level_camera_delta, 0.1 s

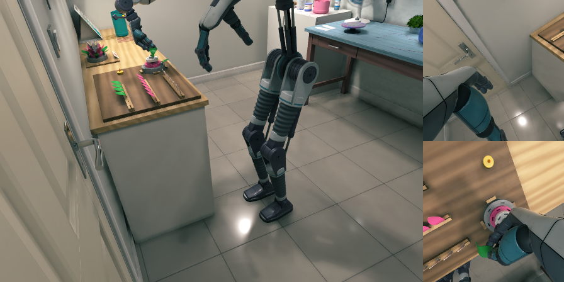R -360 427 1594, 74 51 -43, -28 82 49, 0, tips 21 49 154, 33 67 155, 9 67 155. L 26 250 822, 27 96 12, 87 -29 39, 119, tips 22 14 152, 30 -130 154, 6 -130 154. Base. Camera 1398, -4 56 83, 100 7 0

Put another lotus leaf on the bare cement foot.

R511501558503532504501t501507498i499497499m499496498 L500501500500500500500
